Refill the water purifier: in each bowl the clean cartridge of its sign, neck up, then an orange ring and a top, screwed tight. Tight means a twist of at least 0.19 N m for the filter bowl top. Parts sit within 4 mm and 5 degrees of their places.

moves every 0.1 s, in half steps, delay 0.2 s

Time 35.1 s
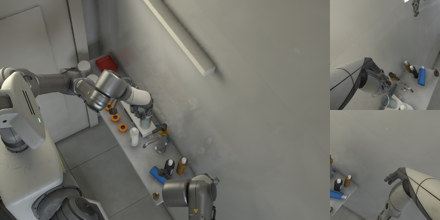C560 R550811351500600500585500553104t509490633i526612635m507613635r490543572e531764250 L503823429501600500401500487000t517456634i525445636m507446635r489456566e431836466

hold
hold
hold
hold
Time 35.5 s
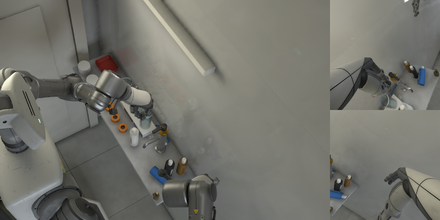C560 R550811351500600500585500553104t509490633i526612635m507613635r490543572e531764250 L503823429501600500401501487000t517456634i526445636m507446635r489456566e431836464

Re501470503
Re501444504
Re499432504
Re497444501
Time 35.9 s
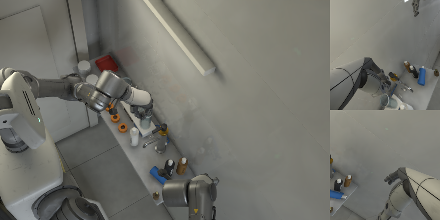C560 R550811351500600500585500553104t509490633i526612635m507613635r490543572e531758250 L503823429500600500401501487000t517456634i526445636m507446635r489456566e432836464

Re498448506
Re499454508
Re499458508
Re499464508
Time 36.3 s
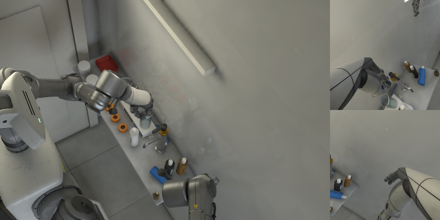C560 R550811351500600500585500553104t509490633i526612635m507613635r490543572e531747251 L503823429501600500401501487000t517456634i526445636m507446635r489456566e431836464

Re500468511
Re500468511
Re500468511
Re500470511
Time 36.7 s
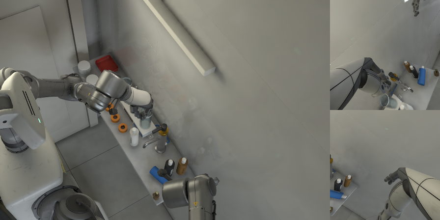C560 R550811351500600500585500553104t509490633i526612635m507613635r490543572e530740252 L503823429501600500401501487000t517456634i526445636m507446635r489456566e431836464

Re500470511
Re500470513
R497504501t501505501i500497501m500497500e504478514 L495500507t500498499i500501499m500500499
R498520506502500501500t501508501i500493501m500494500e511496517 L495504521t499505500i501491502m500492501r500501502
